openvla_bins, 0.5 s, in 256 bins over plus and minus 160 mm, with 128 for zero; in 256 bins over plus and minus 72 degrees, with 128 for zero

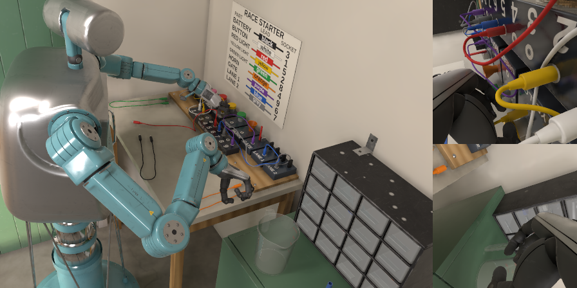R 65 179 1252, 8 97 21, 92 -15 36, 12, tips 18 28 107, 17 66 108, 6 44 75. L 42 -165 1839, 62 24 74, -56 -53 64, 10, tips 17 -29 107, 18 -65 108, 6 -44 74. Base. Camera 994, 9 -81 -58

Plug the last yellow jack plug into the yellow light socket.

128 128 128 128 128 128 31 128 128 128 128 128 128 128 128 128 128 128 128 128 128 128 2 128 124 128 128 136 128 128 128 128 128 128 128
